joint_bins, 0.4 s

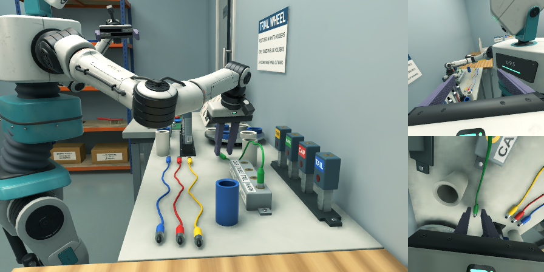R joints 23 66 -15 95 -94 88 128, 452 -401 31, 15 33 -93, -90 43 0, 30. L joints 62 30 -23 100 -47 90 -40, 349 46 395, -41 -88 -22, -90 43 -5, 128. Torso joints 389. Camera -242 -1059 306, 66 71 -23, 73 -68 0

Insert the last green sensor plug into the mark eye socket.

126 124 124 127 123 123 128 60 128 128 128 128 128 128 128 255 128
